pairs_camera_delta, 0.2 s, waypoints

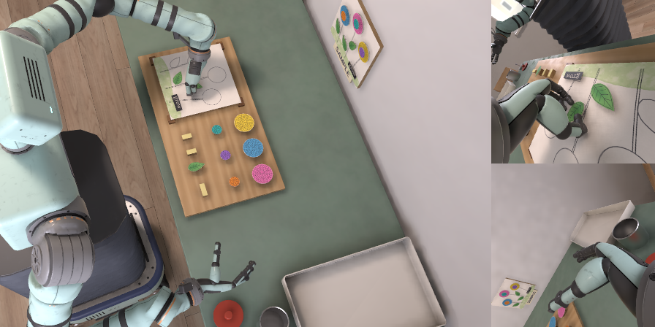R -26 220 1277, 41 -85 33, 81 51 29, 81, tips 13 -10 103, 18 89 104, 3 90 105. L -160 -235 1635, -4 30 95, 18 -93 30, 11, tips 14 -21 91, 15 -54 91, 5 -36 58. Base. Camera 1465, 9 -37 -92

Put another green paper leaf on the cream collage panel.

R: position x=+0 y=+0 z=+0 rotation rx=+0.0 ry=+0.2 rz=+0.0 | L: position x=+0 y=-1 z=+5 rotation rx=-0.3 ry=-0.3 rz=+0.4 grip=+12 thumb thumb_x=-1 thumb_y=+8 thumb_z=+0 index index_x=-1 index_y=-11 index_z=+1 middle middle_x=+0 middle_y=+0 middle_z=+4 | base forward=+0 left=+0 turn_left=+0.0
